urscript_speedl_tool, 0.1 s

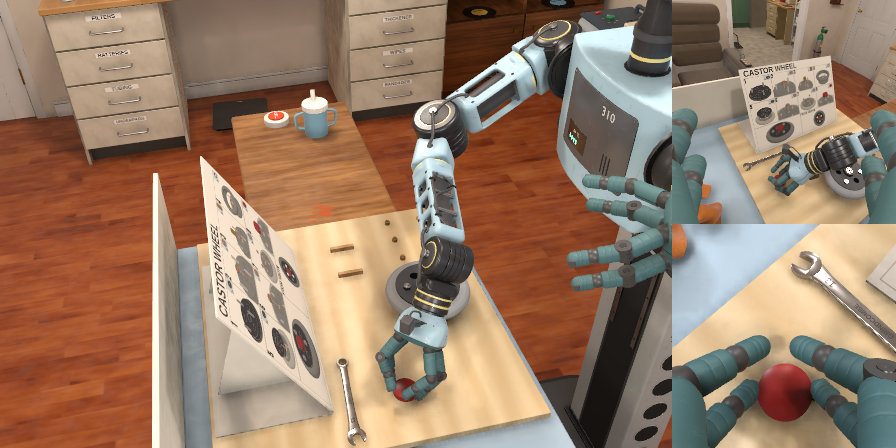R 69 901 710, -35 77 -53, -84 0 55, 12, tips 19 -16 128, 19 12 127, -19 27 131, -19 -25 131. L 267 496 606, -88 28 38, 37 -11 92, 112, tips 19 66 131, 19 -66 131, -19 -66 131, -19 66 131. Base. Camera 942, -3 62 79, 100 4 0

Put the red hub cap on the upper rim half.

speedl(in_tool([0.031, 0.003, -0.033, 0.00, 0.00, 0.00]), a=5) # right
rq_move(229) # right
set_thumb([0.000, 0.000, 0.000]) # right
set_index([0.000, 0.000, 0.000]) # right
set_middle([0.000, 0.000, 0.000]) # right
set_ring([0.000, 0.000, 0.000]) # right
speedl(in_tool([0.000, 0.000, 0.000, 0.00, 0.00, 0.00]), a=5) # left
rq_move(0) # left
set_thumb([0.000, 0.000, 0.000]) # left
set_index([0.000, 0.000, 0.000]) # left
set_middle([0.000, 0.000, 0.000]) # left
set_ring([0.000, 0.000, 0.000]) # left
set_base([0.000, 0.000, 0.00])
